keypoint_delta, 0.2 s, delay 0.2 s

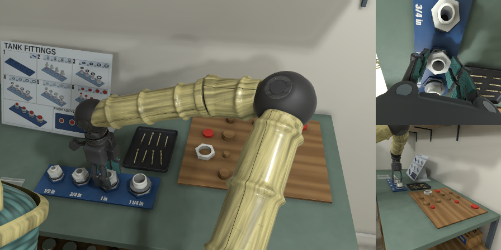R -248 812 677, 0 100 0, 32 0 95, 49. Base. Camera 869, -1 67 74, 100 1 0

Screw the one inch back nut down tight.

R501500500461501545536501460 B500500500
